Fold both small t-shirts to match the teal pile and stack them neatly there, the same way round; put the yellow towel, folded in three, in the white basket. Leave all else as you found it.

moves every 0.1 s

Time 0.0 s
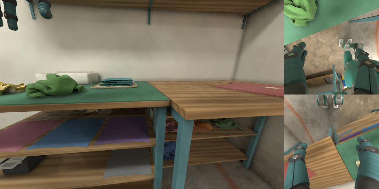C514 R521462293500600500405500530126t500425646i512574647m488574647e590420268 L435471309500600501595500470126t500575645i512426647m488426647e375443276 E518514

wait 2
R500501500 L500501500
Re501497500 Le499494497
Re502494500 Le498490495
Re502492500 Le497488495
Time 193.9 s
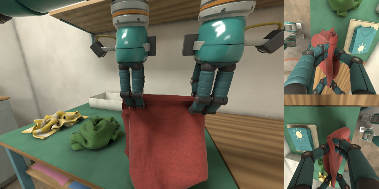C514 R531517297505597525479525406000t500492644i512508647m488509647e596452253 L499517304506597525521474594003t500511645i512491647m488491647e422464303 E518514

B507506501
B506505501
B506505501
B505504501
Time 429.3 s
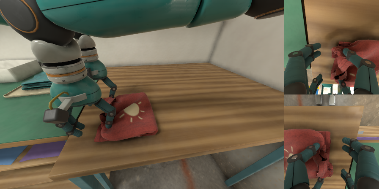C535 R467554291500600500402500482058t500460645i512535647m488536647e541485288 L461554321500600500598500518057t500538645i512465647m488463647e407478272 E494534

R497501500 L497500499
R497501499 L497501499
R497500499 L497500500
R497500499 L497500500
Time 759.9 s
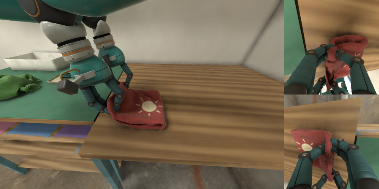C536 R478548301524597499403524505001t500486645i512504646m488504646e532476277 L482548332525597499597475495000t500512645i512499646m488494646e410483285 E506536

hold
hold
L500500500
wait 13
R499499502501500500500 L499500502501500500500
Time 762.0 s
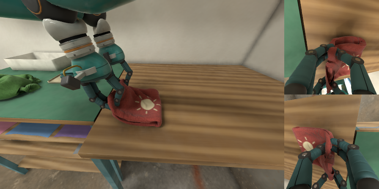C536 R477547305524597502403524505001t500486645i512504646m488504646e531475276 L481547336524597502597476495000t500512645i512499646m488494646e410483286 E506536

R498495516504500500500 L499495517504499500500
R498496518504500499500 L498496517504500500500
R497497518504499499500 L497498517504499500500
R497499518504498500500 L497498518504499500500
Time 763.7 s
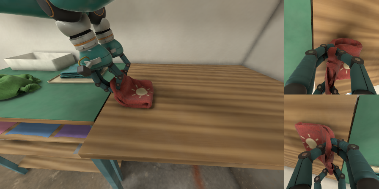C536 R474545325524596517403524503001t500486645i512504646m488504646e519475271 L478545355524596517597476496000t500512645i512499646m488494645e416481288 E506536

R502501500 L501500500 B500503498
R502501500 L502500500499499500500 B499505498
R503500500 L502500500 B499506497
R504500499500499500500 L503500499500499500500 B499507496
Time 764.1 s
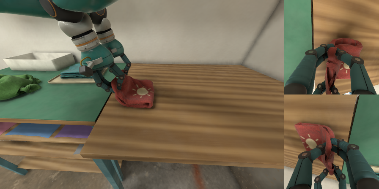C536 R475545325524596517403524503001t500486645i512504646m488504646e521475272 L478545355524596516597476498000t500512645i512499646m488494645e417481288 E506536

R505500499 L504500499 B499509495
R506500500500499500500 L505501500500499500500 B499511494
R506500499500498500500 L505500500500498500500 B499512493
R506500499 L505500499 B498513493
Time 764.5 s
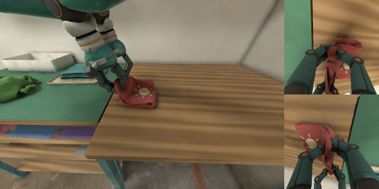C536 R478545324523596517403524500001t500486645i512504646m488504646e526474274 L481545355523596517597476500000t500512645i512499646m488494645e418481288 E506536

R508500499500499500500e510495505 L506500499500498500500 B498514492
R508500499500499499500e510495505 L505500499 B498514492
R508500499499498500500e511496505 L505500500500498500500 B498515491
R508501499499498500500e512498505 L506501500 B498516491
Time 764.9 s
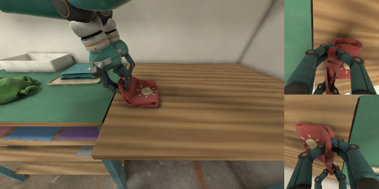C536 R481545324523596517403524498001t500486645i512504646m488504646e531473277 L483545355523596518597477502000t500512645i512499646m488494645e420481289 E506536

R509498500500498500500e512497504 L508498500500498499500 B498517491
R509500499500498500500 L507501499500498500500 B498517491
R509500499500498500500 L507500500500498500500 B498516491
R509501499 L507501500500498500500 B499516491
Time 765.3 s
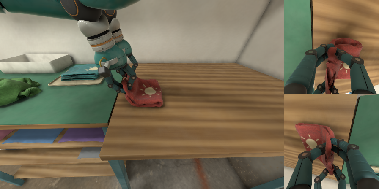C536 R485545324523596518403524495001t500486645i512504646m488504646e536472279 L486545355523596518597476505000t500512645i512499646m488494645e422481289 E506536

R509500500500499500500 L507500500500498500500 B499516491
R508500500500498500500 L506499500 B498516491
R508500500 L506500500500498500500 B498515491
R508500499500498500500 L506500499 B498514492
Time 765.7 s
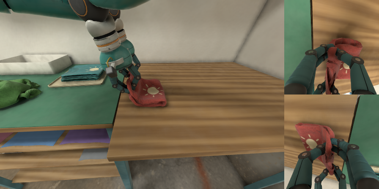C536 R489545324522596519403524493001t500486645i512504646m488504646e541471280 L489545354522596519597476507000t500512645i512499646m488494645e424481290 E506536

R508500500 L506500500500498500500 B498514492
R507501500500499499500 L505500500 B498513493
R505500500500499499500 L505500500500499500500 B499511494
R505500500500499500500 L504500500500499500500 B499510495
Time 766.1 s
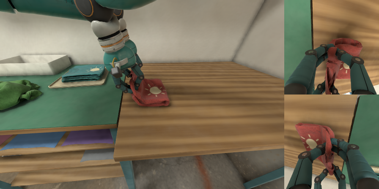C536 R491545324522595520403524491001t500486645i512504646m488504646e544471280 L491545354522596519597476509000t500512645i512499646m488494645e426481290 E506536

R506500500 L504500500500499500500 B499508495
R504500500499499500500 L503500500 B499507496
R503499500 L503500500501499500500 B499506497
R502500500 B500504498
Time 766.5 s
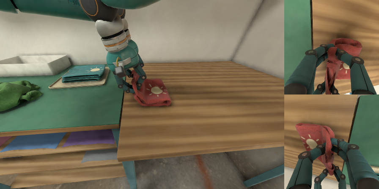C536 R493545324522596519403524490001t500486645i512504646m488504646e545471281 L492545354522596520597476510000t500512645i512499646m488494645e426481290 E506536

hold
R500500500 L499500500 B500501499
R500500500500499500500 L499500500 B499501499
B499503498
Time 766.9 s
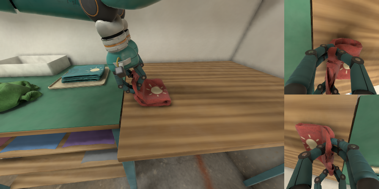C536 R493545324522596519403524489001t500486645i512504646m488504646e545471281 L492545354521596520597476510000t500512645i512499646m488494645e426481290 E506536

R500500501501499500500 L500500501500499500500 B499505496
R502500502 B498507494
R503500501500499500500 L501500502499498500500 B498508493
R503500501500498500500 L501499501 B497510493
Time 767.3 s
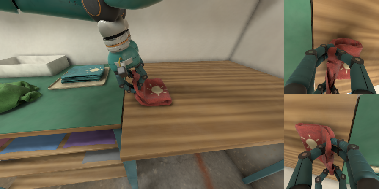C536 R494545324521596520404524488001t500486645i512504646m488504646e547471281 L492545355521596520596476512000t500512645i512499646m488494645e427481290 E506536

R503500501500498500500 L502499501500498500500 B497511492
R503500502500498500500 L502500502501498500500 B497512490
R504500502500498500500 L502500502501498500500 B497513489
R505500502500498500500 L502500502500498500500 B496514489
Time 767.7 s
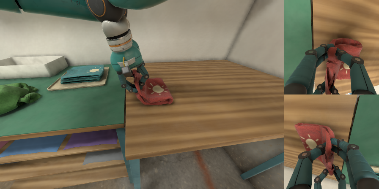C536 R495545325520596521404524485001t500486645i512504646m488504646e548470281 L493545356520596521596476515000t500512645i512499646m488494645e428481291 E506536

R505500502500498500500 L502500502500497500500 B496515488
R504500502500497500500 L502500502500497500500 B496516487
R505500503500497500500 L502500503500497500500 B496516487
R505500503500497499500 L502500503 B496516488
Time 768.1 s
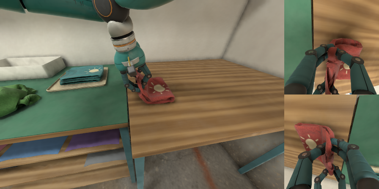C536 R498545326520596522405524481001t500486645i512504646m488504646e551470282 L494545357519596522595476519000t500512645i512499646m488494645e430481291 E506536

R505500503500498500500 L502500502500498500500 B496516488
R505500502500498500500 L502500502500497500500 B496516487
R505500502500497500500 L502500502500497500500 B496515487
R504500503 L502500502500498500500 B496514488
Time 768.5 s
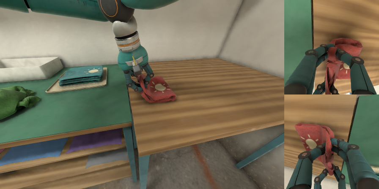C536 R499545327519596522405524478001t500486645i512504646m488504646e553470282 L495545358519596522595476522000t500512645i512499646m488494645e432481291 E506536

R505500503500498500500 L502500502500498500500 B496513489
R504500502500498500500 L502500502500498500500 B496513490
R504500502500498500500 L502500502500498500500 B497512491
R503500502 L501500502500498500500 B498511492
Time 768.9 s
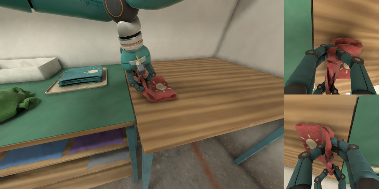C536 R501545328518596523406524475001t500486645i512504646m488504646e555470282 L496545358518596523594476525000t500512645i512499646m488494645e434481291 E506536

R503500502500499500500 L501500502500498500500 B498509493
R502501501500499500500 B498507494
R502500500500499500500 L501500501500499500500 B498506495
R502500500500499500500 B499504497
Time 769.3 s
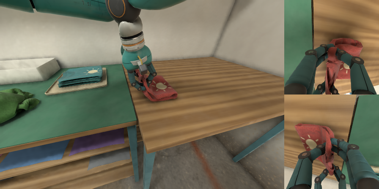C536 R502545329518596523406524474001t500486645i512504646m488504646e556470282 L496545359518596523593476527000t500512645i512499646m488494645e434481292 E506536

B499502498
hold
hold
hold
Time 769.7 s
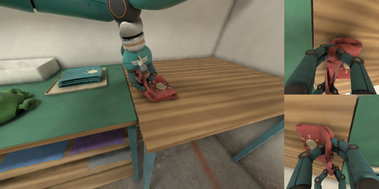C536 R502545329518596523407524473001t500486645i512504646m488504646e556470282 L496545359518596523593476527000t500512645i512499646m488494645e434481292 E506536

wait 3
B500501500
B501506499
B502513498
B503520497
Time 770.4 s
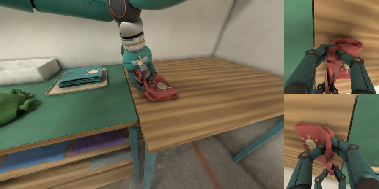C536 R502545329517596523406523473001t500486645i512504646m488504646e555470282 L496545359517596523594477527000t500512645i512499646m488494645e433481292 E506536

B504525497
B505529497
B505533496
B505535495
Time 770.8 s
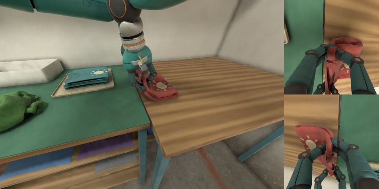C536 R502545329518596523407524473001t500486645i512504646m488504646e555470282 L496545359518596523593477527000t500512645i512499646m488494645e434481292 E506536

B505535495
B505533496
B505531496
B505528496
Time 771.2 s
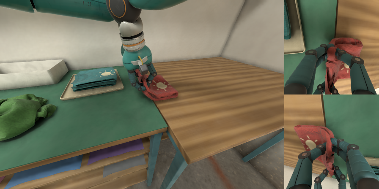C536 R502545329518596523407524473001t500486645i512504646m488504646e556470282 L496545359518596523593476527000t500512645i512499646m488494645e434481292 E506536

B504523497
B503518498
B501511499
hold
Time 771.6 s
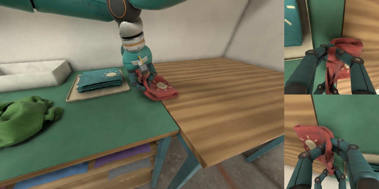C536 R502545329518596523407524473001t500486645i512504646m488504646e556470281 L496545359518596523593476527000t500512645i512499646m488494645e435481291 E506536

hold
hold
hold
hold
